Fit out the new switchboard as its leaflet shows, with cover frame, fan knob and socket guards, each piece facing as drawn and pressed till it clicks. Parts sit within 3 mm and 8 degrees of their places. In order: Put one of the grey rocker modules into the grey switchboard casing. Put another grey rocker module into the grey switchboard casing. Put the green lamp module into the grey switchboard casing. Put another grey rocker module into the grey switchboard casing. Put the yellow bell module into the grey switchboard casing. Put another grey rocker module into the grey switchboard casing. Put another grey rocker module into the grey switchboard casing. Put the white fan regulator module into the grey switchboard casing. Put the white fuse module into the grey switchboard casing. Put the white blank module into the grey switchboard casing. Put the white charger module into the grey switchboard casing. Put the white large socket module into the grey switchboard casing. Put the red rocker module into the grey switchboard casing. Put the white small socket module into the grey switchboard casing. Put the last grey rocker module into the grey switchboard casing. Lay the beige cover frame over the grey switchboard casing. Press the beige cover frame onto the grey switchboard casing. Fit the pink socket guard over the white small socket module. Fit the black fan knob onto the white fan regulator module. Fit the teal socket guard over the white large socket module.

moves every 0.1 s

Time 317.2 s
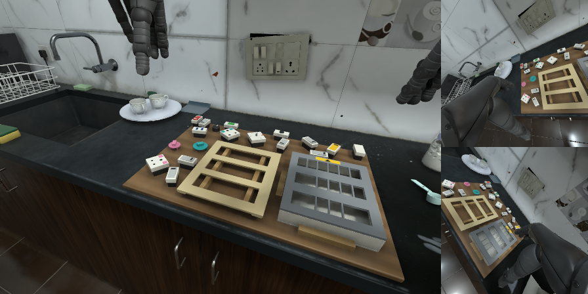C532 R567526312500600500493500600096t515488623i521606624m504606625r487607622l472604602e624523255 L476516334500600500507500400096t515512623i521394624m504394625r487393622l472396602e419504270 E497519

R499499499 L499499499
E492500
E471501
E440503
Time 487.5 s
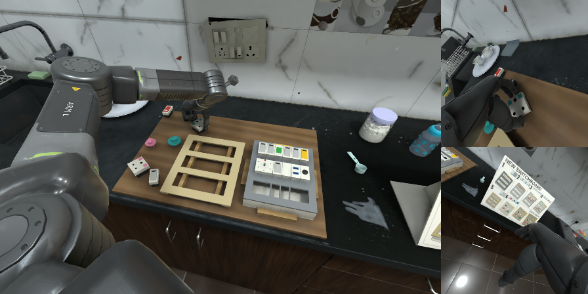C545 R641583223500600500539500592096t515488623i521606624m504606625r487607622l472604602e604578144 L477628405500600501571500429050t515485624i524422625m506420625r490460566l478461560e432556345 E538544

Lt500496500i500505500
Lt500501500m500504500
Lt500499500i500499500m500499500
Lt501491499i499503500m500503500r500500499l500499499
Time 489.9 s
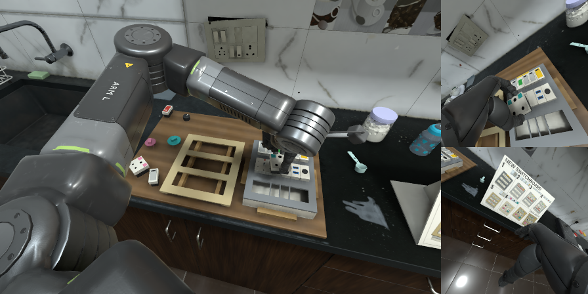C546 R641582223500600500539500592096t515488623i521606624m504606625r487607622l472604602e604578144 L539608340500600500494500400043t515483624i524425625m506425625r490458556l478459551e465544348 E538544

L535510462500515499500e539504495
L526515471499511500500
L516519480499508500500
L508514491
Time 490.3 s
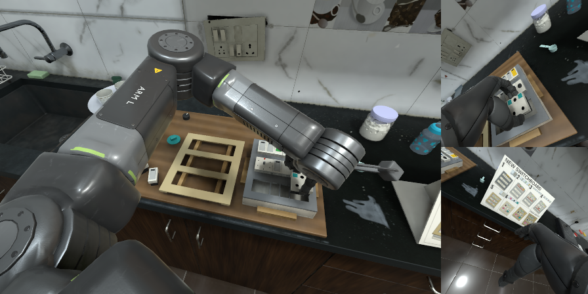C546 R640582223500600500539500592096t515488623i521606624m504606625r487607622l472604602e603577144 L549613330499600500479500402043t515483624i524425625m506425625r490458556l478459551e478547347 E538544

L502509498
L500504500
hold
hold
hold
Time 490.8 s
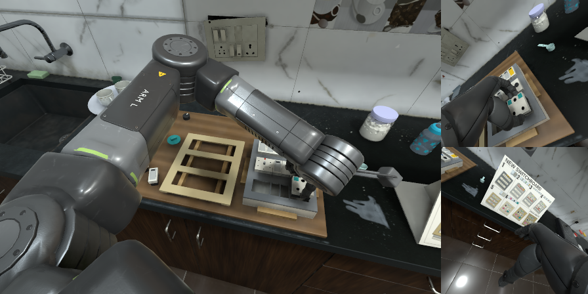C546 R640582223500600500539500592096t515488623i521606624m504606625r487607622l472604602e604577144 L550615329500600500479500402043t515483624i524425625m506425625r490458556l478459551e480549347 E538544

hold
hold
L498499501
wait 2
L499499501
Lt501477495r500499500
hold
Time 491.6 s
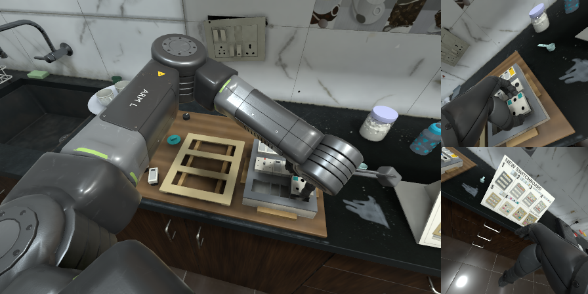C546 R640582223500600500539500592096t515488623i521606624m504606625r487607622l472604602e604577144 L549615329500600500479500402043t515483624i524425625m506425625r490458556l478459551e479548347 E538544

L499499500t502469491i499516496m500514496
L499500498500500498500t502467491m500515496
L499502498i498517496
L499504499
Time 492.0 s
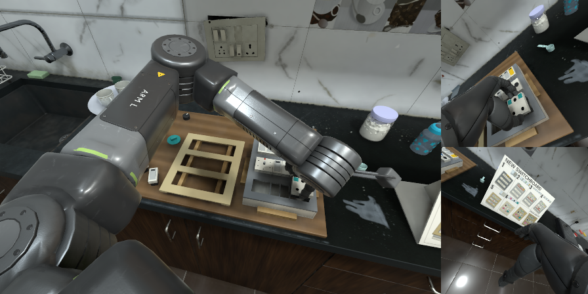C546 R640582223500600500539500592096t515488623i521606624m504606625r487607622l472604602e604577144 L549615329501600500479500402042t513482624i524426625m507425625r490457556l478459551e479549347 E538544

L499505500
L500506500t505467490
L500506500
L499506501
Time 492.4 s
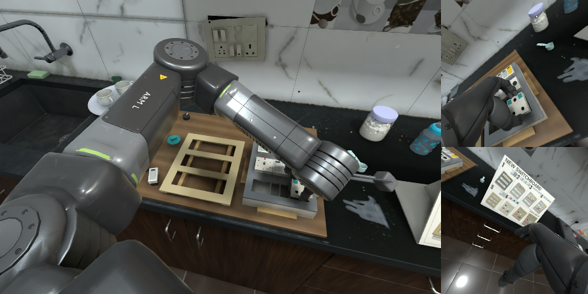C546 R640582223500600500539500592096t515488623i521606624m504606625r487607622l472604602e604577144 L549618329501600500479500402042t514482624i523426625m506425625r490457556l478459551e480551347 E538544

L499505501
L499505501
L499506501
L499506501
